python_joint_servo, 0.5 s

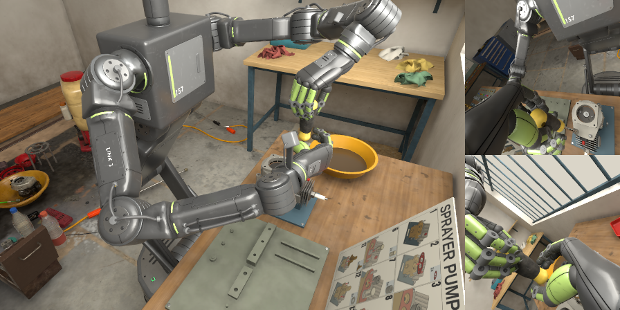R joints 41 37 -39 93 125 -54 23, 462 -35 1086, -53 85 -6, 85 52 -6, 34, tips 15 22 124, 24 71 125, 6 72 126, -10 40 65, -22 40 59. L joints 98 7 -76 58 127 -101 -77, 457 -28 1149, -1 0 -100, 75 66 -1, 22, tips 15 -28 124, 22 -65 125, 4 -65 126, -12 -59 122, -28 -61 109. Torso joints 454. Base. Camera 604 -639 1476, -40 70 -60, 87 48 -2
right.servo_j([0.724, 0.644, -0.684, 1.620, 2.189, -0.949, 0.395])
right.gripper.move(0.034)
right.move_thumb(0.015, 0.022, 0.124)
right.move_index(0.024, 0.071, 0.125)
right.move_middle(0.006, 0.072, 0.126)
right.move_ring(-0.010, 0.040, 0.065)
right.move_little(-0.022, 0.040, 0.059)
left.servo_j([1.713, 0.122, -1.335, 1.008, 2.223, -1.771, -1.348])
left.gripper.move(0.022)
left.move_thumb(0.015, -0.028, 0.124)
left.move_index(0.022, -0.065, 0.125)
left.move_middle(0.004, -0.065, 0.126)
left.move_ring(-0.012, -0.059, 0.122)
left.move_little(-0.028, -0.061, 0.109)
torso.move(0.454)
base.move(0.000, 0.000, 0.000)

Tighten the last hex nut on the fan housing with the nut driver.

right.gripper.move(0.022)
right.move_thumb(0.015, 0.028, 0.124)
right.move_index(0.024, 0.064, 0.125)
right.move_middle(0.007, 0.063, 0.126)
right.move_ring(-0.010, 0.040, 0.066)
right.move_little(-0.021, 0.039, 0.060)
left.servo_j([1.713, 0.121, -1.335, 1.008, 2.223, -1.772, -1.349])
left.gripper.move(0.007)
left.move_thumb(0.016, -0.054, 0.115)
left.move_index(0.020, -0.051, 0.121)
left.move_middle(0.005, -0.052, 0.121)
left.move_little(-0.028, -0.060, 0.109)
